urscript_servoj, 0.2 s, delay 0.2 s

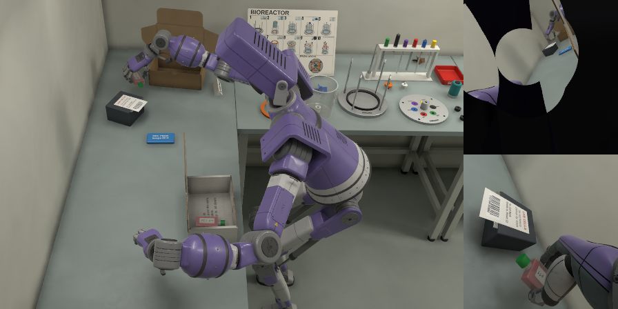R joints 87 50 -20 61 58 -70 -45, 651 -500 897, 16 -30 -94, 89 46 1, 42, tips 15 18 124, 20 75 125, 4 75 125, -12 74 122. L joints 65 60 4 73 98 -99 -63, 490 444 923, 8 -16 -98, -50 85 -18, 96, tips 15 12 123, 21 -104 125, 4 -106 125, -13 -107 122. Torso joints 339. Base. Camera 336 1347 2137, -4 -74 -67, -100 2 4
servoj([1.5099, 0.8716, -0.3416, 1.0611, 1.0105, -1.2217, -0.7883]) # right
rq_move(144) # right
set_thumb([0.015, 0.018, 0.124]) # right
set_index([0.020, 0.075, 0.125]) # right
set_middle([0.004, 0.075, 0.125]) # right
set_ring([-0.012, 0.074, 0.122]) # right
servoj([1.1312, 1.0519, 0.0631, 1.2712, 1.7030, -1.7330, -1.1008]) # left
rq_move(0) # left
set_thumb([0.015, 0.012, 0.123]) # left
set_index([0.021, -0.104, 0.125]) # left
set_middle([0.004, -0.106, 0.125]) # left
set_ring([-0.013, -0.107, 0.122]) # left
set_torso([0.339])
set_base([0.000, 0.000, 0.0000])

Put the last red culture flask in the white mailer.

servoj([1.5114, 0.8685, -0.3374, 1.0590, 1.0056, -1.2273, -0.7901]) # right
rq_move(184) # right
set_thumb([0.014, 0.030, 0.122]) # right
set_index([0.020, 0.068, 0.124]) # right
set_middle([0.004, 0.071, 0.124]) # right
set_ring([-0.012, 0.072, 0.121]) # right
servoj([1.1251, 1.0496, 0.0725, 1.2744, 1.7019, -1.7320, -1.1031]) # left
set_thumb([0.015, 0.012, 0.124]) # left
set_index([0.021, -0.105, 0.125]) # left
set_torso([0.342])
set_base([0.000, 0.000, 0.0001])
